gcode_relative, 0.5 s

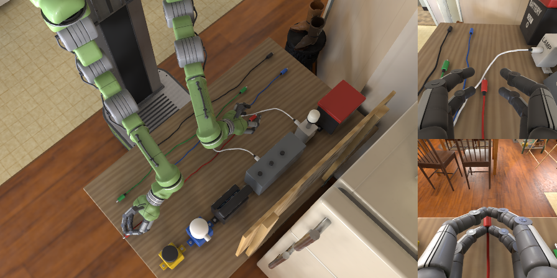R 602 -479 45, 2 -82 -57, -100 -2 0, 0, tips 18 -4 145, 18 4 145, -18 9 147, -18 -9 146. L 584 130 73, 1 82 -57, 100 0 0, 40, tips 18 28 147, 18 -29 147, -18 -28 146, -18 28 147. Base. Camera 982 -426 1469, -29 25 -92, 68 74 -2

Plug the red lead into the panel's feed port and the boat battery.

T1 G91 G1 X1.3 Y-36.0 Z5.7
T2 G91 G1 X-6.1 Y-29.8 Z-0.4 A0.1 B0.0 C-0.5 S40.6
